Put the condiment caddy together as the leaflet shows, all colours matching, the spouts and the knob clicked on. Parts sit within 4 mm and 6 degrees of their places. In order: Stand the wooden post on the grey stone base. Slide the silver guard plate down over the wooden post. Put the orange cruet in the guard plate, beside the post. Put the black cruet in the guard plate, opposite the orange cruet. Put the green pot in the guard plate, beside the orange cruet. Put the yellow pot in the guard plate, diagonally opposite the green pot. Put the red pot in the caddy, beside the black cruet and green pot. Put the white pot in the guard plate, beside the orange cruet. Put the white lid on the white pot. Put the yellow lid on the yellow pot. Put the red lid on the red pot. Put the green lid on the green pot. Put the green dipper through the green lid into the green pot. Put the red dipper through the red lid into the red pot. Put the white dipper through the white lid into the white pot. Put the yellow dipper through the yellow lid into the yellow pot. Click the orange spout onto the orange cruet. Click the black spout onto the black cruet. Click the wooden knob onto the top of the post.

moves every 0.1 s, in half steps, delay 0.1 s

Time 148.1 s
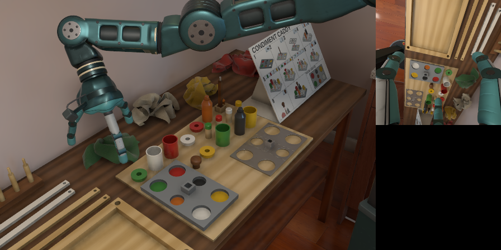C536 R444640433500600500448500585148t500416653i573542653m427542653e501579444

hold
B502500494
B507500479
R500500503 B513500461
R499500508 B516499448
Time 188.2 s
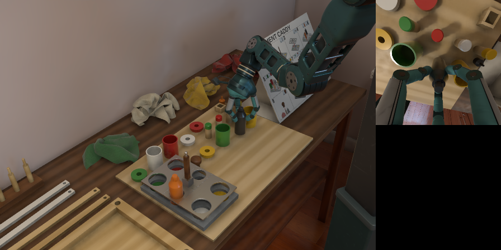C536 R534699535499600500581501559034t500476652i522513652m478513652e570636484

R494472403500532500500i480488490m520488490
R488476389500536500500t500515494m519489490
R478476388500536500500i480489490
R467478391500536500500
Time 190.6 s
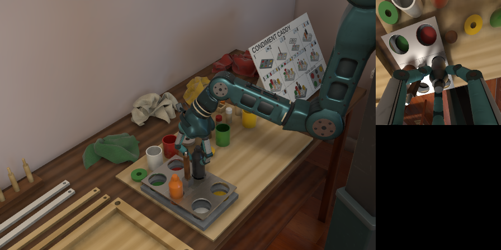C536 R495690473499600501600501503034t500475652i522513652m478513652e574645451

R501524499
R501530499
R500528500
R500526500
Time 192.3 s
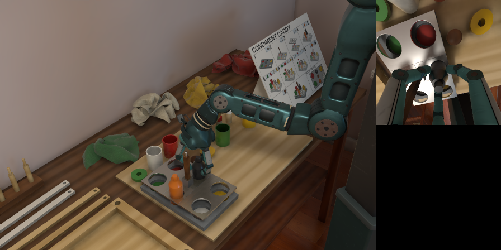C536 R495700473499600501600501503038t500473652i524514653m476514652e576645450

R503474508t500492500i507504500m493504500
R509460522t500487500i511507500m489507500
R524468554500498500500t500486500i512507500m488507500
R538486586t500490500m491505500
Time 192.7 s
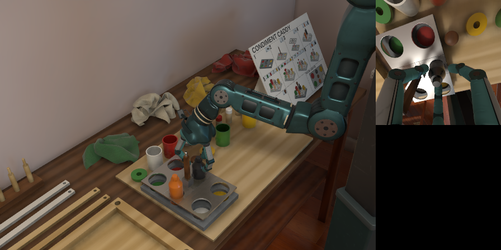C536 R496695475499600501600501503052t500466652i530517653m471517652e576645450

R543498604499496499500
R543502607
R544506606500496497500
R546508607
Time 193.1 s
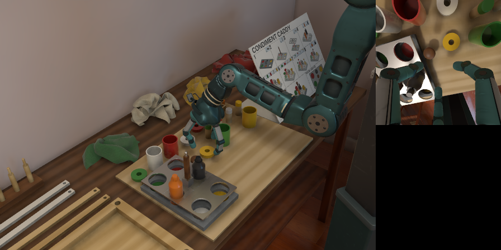C536 R504694494499600500600501505071t500456652i538522653m462522652e574645454

R546512604501498499500
R544514600500498500500
R536516582
R525516561501498499500
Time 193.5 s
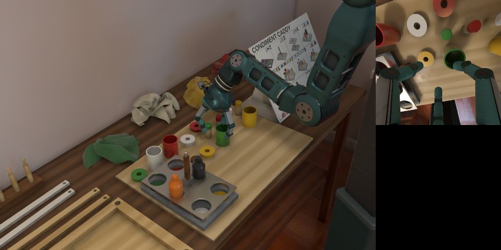C536 R514696515499600500600501507072t500456652i538522653m462522652e571643464

R514512532
hold
hold
hold
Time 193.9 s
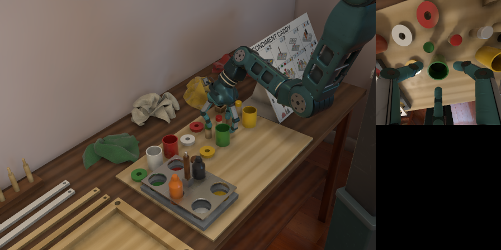C536 R517698524500600500600500508072t500456652i538522653m462522652e570642469

hold
hold
R500518500t500506500i495497500m505497500
R501536499t500511500i490494500m510494500
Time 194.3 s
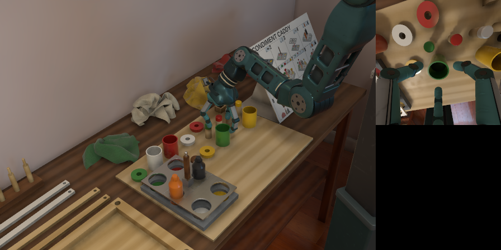C536 R517698524500600500600500508072t500456652i538522653m462522652e570642469

R500536497t500512500i489494499m510494500
R499524499t500503499i495497498m504498499
R500512500t500513496i483490493m516490494
R500504500t500523491i471483486m528484486
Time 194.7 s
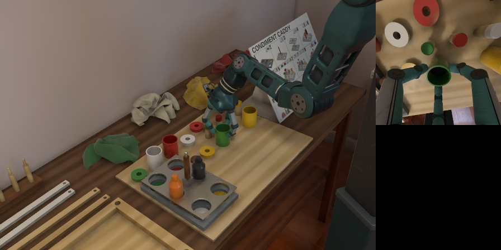C536 R517704523500600500600500508051t500466652i529517652m471517652e570642469

Rt500531486i463479478m535480479
hold
Rt500529487i466480480m532482481
R499496499t500527488i467481481m530483482
R492478490500498500500t500526488i468481482m529483483
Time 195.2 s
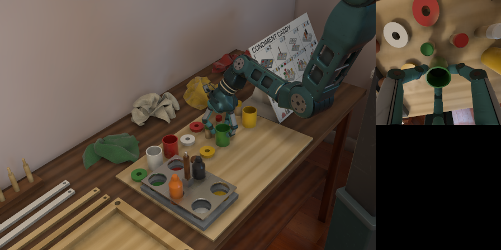C536 R517705523500600500600500508045t500469651i527515651m475515651e570642469

R481460480500494500500t500525489i469482483m529484484
R457452458500488500500
R438454438500482500500m528484485
R427458425500478500500
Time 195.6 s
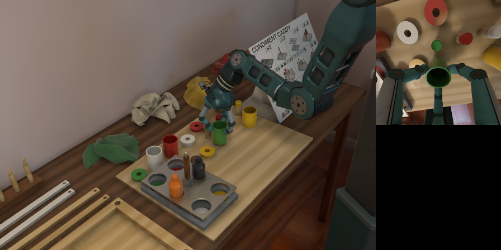C536 R513699519500600501599500512045t500468651i527515651m475515651e569642467

R424460423499478501500
R422466423499478501500
R422474423500478500500i470482483m527484485
R421480420500478500500
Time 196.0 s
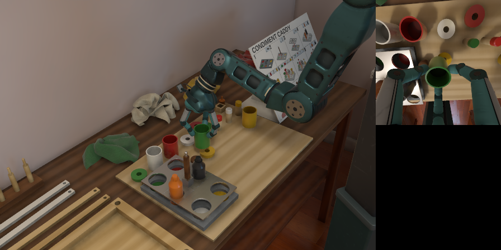C536 R499691505500600501597500525045t500468651i527515651m475515651e564642464

R420484419499478501500
R420488419499478501500
R420490419499478501500
R421496420499478501500
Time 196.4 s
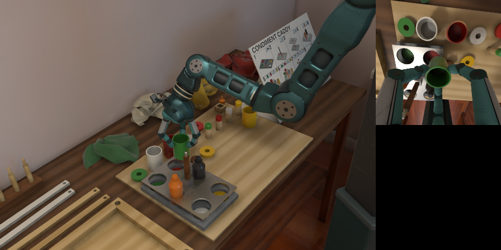C536 R481687487500600501591500542045t500468651i527515651m475515651e555639463

R426508424499478501500
R444526443499484501500
R466538466499490501500
R488528486
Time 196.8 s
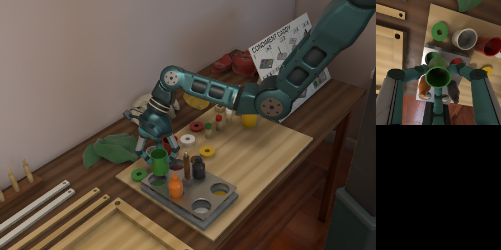C536 R466689471500600501584500555045t500468651i527515651m475515651e544635460

R497512497
R501500501i470482484
hold
Ri470481484
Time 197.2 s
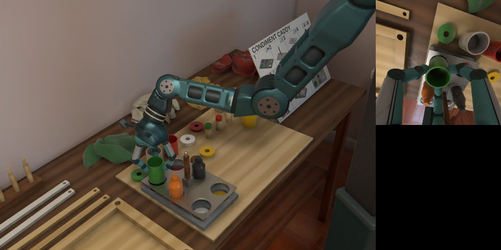C536 R464693470500600500583500556045t500468651i527515651m475515651e542634460

Ri470481484
Rt500524490i471481484m527485486
Ri471481484
Ri471482484
Ri471482484
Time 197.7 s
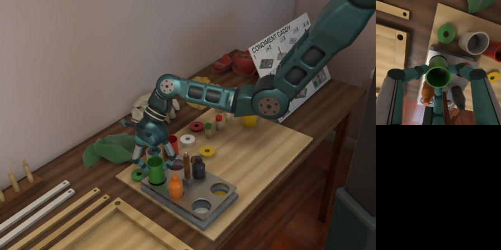C536 R464693470499600500583501556045t500468651i527515651m474515651e542635460

Ri471482484m526485487
R501502499501500501500i472482484
R503506500503500503500i472482484
R503512500503500503500i472482484
R500516500i472482484
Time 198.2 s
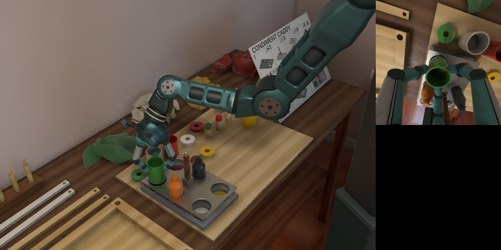C536 R465694470499600501583501556045t500468651i527515651m474515651e543635460

R500524500t500523490i472482484
R500528500i472482484
R500528500i472482484
R500524500i472481484
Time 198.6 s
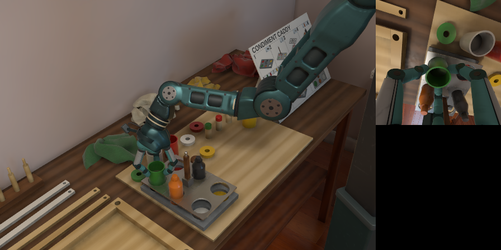C536 R465698470498600502583501556045t500468651i527515651m474515651e543635459

R500520500t500524490i472481484
R500518500i472481484
Ri472481484
Ri472481484
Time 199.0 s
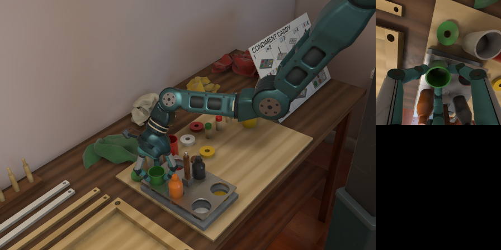C536 R465703470498600502583501556045t500468651i527515651m474515651e543635460

Ri472481484
Ri472481484
Rt500523490i472481484
Ri472481484
Ri472481484
Ri472481484
R500502500t500518493i478485489m520489491
Rt500506498i492495497m507496498
R500500500t500499500i501500500m499500500
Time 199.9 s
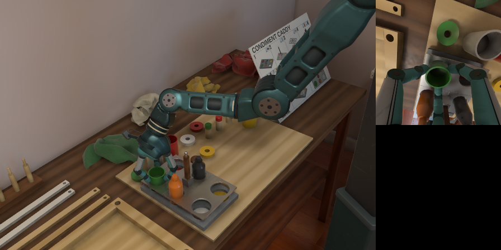C536 R465703470498600502583501556045t500468651i527515651m474515651e543635460

R500498500t500499500
R500498500t500499500i501501500m499501500
R500498500t500498500i501501500m498501500
R501492501t500494500i505503500m494503500
R501472501t500489500i510506500m490506500
R505452510t500492501i508505501m491505501
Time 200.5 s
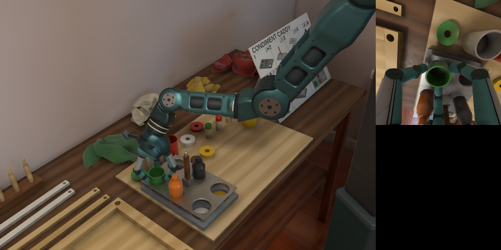C536 R465703470498600502583501556053t500464652i530517652m471517651e543635460

R517456543
R533474579499502499500
R552490597
R564494596
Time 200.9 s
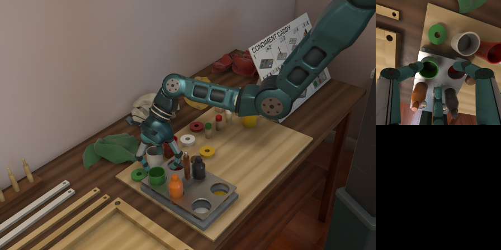C536 R468695478498600501583501556071t500456653i538522653m462522652e545636462

R575498587500502497500
R579498583
R581498580
R583500581499502499500
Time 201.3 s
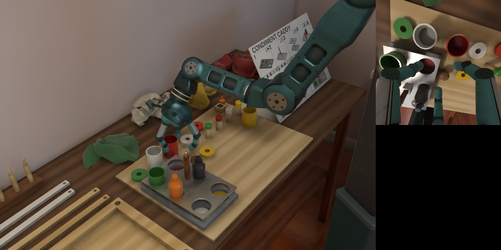C536 R483694497499600501584501555071t500456653i538522653m462522652e553637468

R583500581
R586502578
R585502575
R587504574500502497500
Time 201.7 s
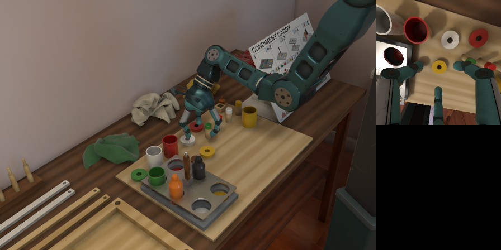C536 R498694511498600500584501554071t500456653i538522653m462522652e560638473

R587504574
R587504574
R587504574
R588506573501502499500
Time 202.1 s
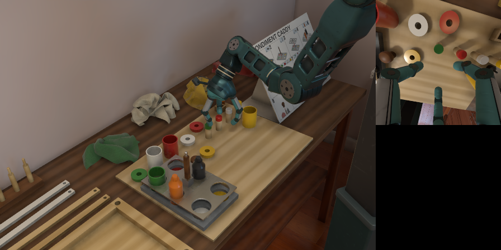C536 R518695528499600500585501553071t500456653i538522653m462522652e565637480

R588506573
R588506570
R572510558
R551512539500502500500
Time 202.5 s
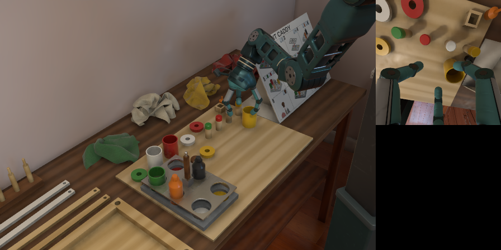C536 R536696543499600500585501553071t500456653i538522653m462522652e570634489

R526510521
hold
R500500500
hold
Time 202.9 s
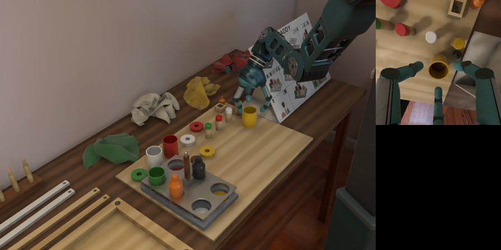C536 R544698549499600500585501552071t500456653i538522653m462522652e573631494

hold
hold
R499518501t500506500i495497500m505497500
R499536501t500512500i490494500m510494500
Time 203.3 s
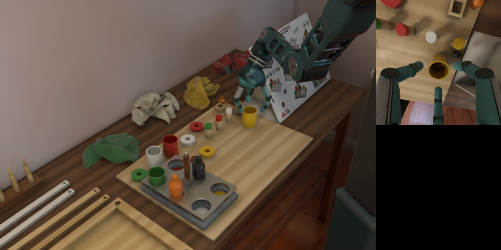C536 R544698549499600500585501552071t500456653i538522653m462522652e573631494

R500536500t500513500i489494500m510494500
R500524500t500504499i495497499m504497499
Rt500514495i482490493m517490494
R500504500t500522491i473485487m526485487
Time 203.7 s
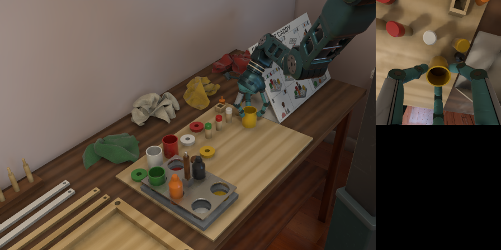C536 R543704549499600500585501552050t500467653i529517653m471517652e572630496

Rt500526489i470482483m530483484
hold
Rt500523490i471483485
R500498497t500522491i472484486m527484486
R495484487t500521491i473484486
R489470471i473485487m526485487
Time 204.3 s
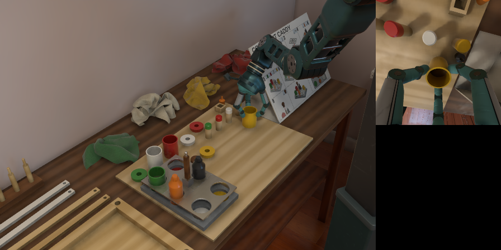C536 R543705549499600500585501552045t500470651i527516652m473515651e572630496

R479468440500502500500t500521492i474485487
R469476412
R463482398500504500500t500520492m525485487
R463482398500504500500
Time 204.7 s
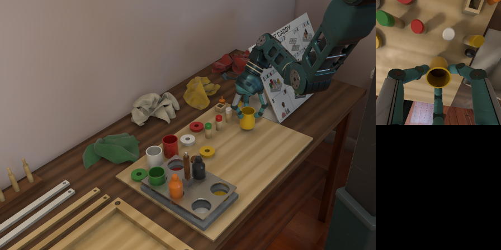C536 R539699538499600500586501551045t500470652i527516652m473515651e573637483

R464482400500504500500
R464482400
R464484400499504499500
R464486400
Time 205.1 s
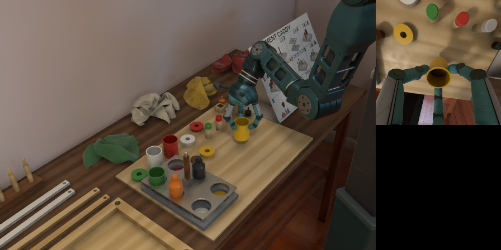C536 R532696517500600501587500549045t500470652i527516652m473515651e575643465

R463486398499504501500i475485488m525485488
R463486398
R464488400499504501500
R464490400
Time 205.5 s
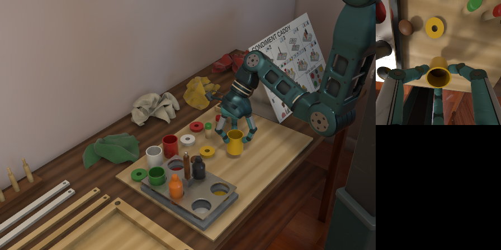C536 R524693496500600501588500547045t500470652i527516652m473515651e579645452

R464492400500504500500
R463492398
R463496398499504501500
R465500402
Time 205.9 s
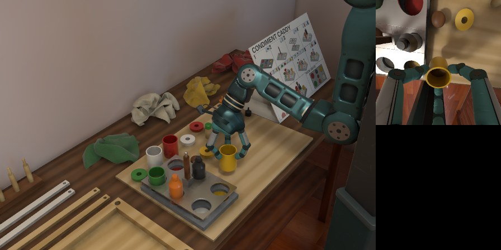C536 R517691475500600501589499545045t500470652i527516652m473515651e586645445

R471510422499502501500
R479514446
R490512472
hold
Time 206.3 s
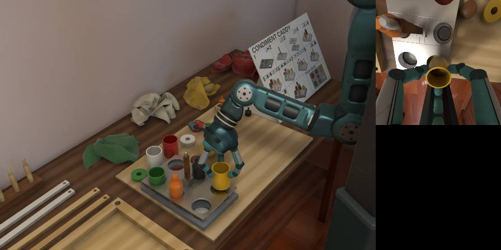C536 R511692458500600501590499543045t500470652i527516652m473515651e589645446

hold
hold
hold
hold
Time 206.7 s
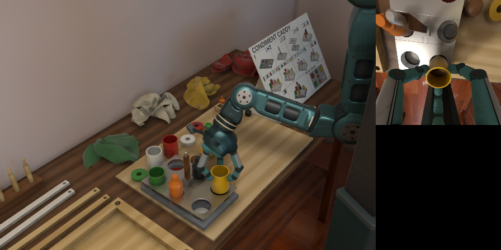C536 R510693457500600500590500543045t500470652i527516652m473515651e589645446

hold
R499502501499500501500
R499504501500500503500
R500510503
R500516500
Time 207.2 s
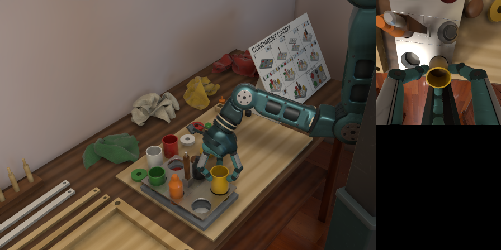C536 R510694457499600500590501543045t500470652i527516652m473515651e589645446

R500524500
R500530497
R501530499
R501526499
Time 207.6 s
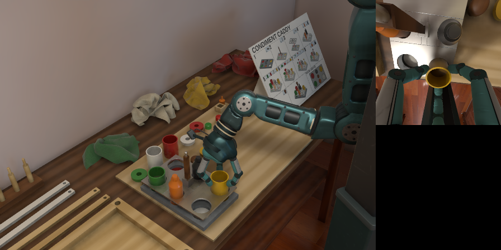C536 R510699457499600500590501543045t500470652i527516652m473515651e590645445

R500520500
R500516500
R500510500
hold
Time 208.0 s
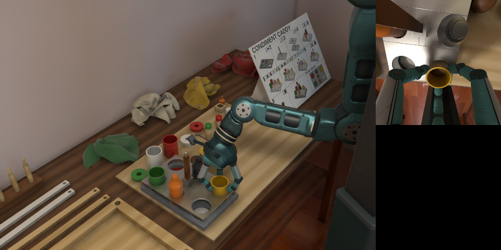C536 R510703457499600500590501543045t500470652i527516652m473515651e590645445

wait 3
Rt500510497i487492495m513492495
R500498500t500499500i499500500m501500500
Ri501500500m499500500
R500498500t500499500i501501500m499501500
R500496500t500499500i501501500m499501500
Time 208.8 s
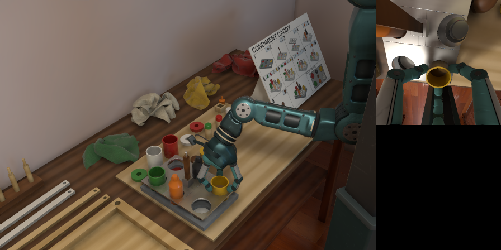C536 R510703457499600500590501543049t500467652i529517652m472516652e590645445

R500492500t500498500i502501500m498501500
R502476504t500491500i508504500m493504500
R501456514t500490500i508505500m491505500
R497438538
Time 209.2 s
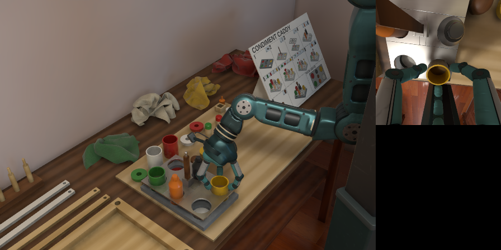C536 R510700458498600500590501543059t500462652i533519652m468519652e590645445

R490432564t500496500
R478436580500502497500
R463448585
R449472586500506497500
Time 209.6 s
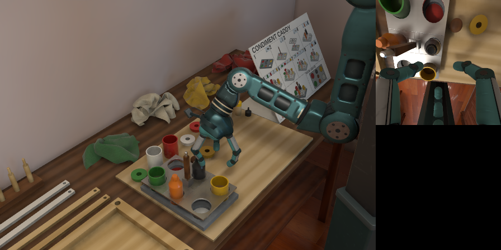C536 R508688468498600500590501543071t500456652i538522652m462522652e583646448

R440498586500512500500
R436518582500516500500
R433526579501516499500
R430530577501516499500
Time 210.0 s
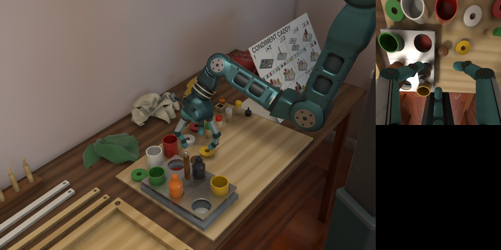C536 R495687488500600499594500535071t500456652i538522652m462522652e567644458

R428532575501516501500
R427532574501516501500
R430532571501516501500
R443530556501514501500
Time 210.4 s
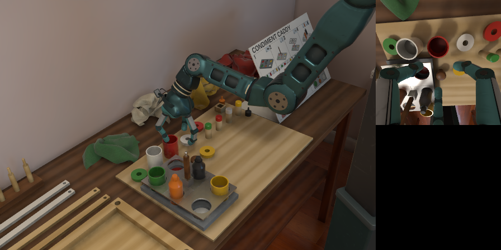C536 R480693504501600499597499524071t500456652i538522652m462522652e553637468

R459528539503510503500
R478518518
hold
R500500500
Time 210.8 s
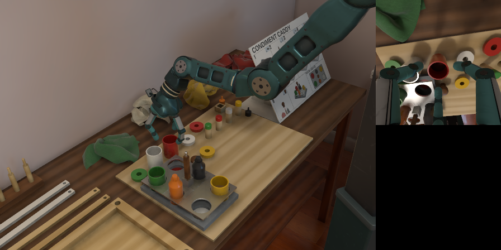C536 R473698511500600500598500518071t500456652i538522652m462522652e543631476

hold
hold
hold
R500520500t500505500i496497500m504498500
